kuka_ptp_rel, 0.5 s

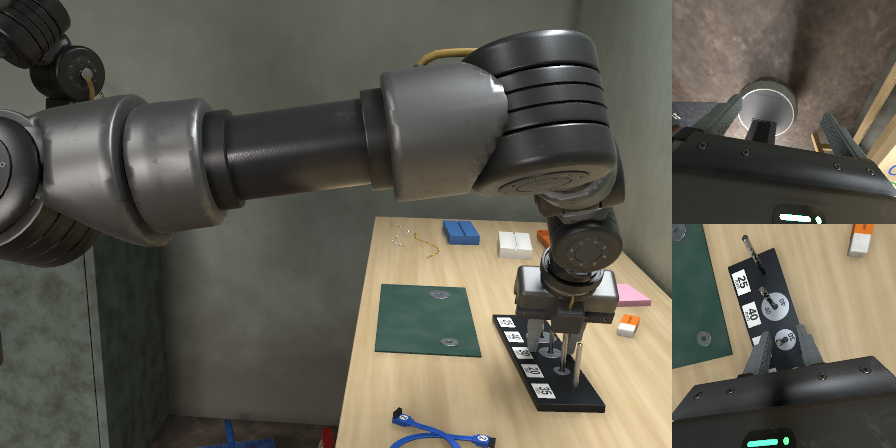R joints -26 103 3 82 -37 16 92, 492 -695 26, 50 4 -87, 9 -100 0, 35. L joints 139 -14 -130 97 -30 41 -154, 454 -51 144, 0 0 -100, 0 -100 0, 110. Torso joints 600. Camera -375 -604 399, 94 21 -26, 22 -97 1

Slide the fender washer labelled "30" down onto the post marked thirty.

R: PTP_REL {A1 7.08, A2 1.12, A3 -2.10, A4 0.51, A5 -4.96, A6 1.16, A7 -0.27}
L: PTP_REL {A1 0.01, A2 0.04, A3 0.01, A4 0.06, A5 0.01, A6 -0.04, A7 0.01}
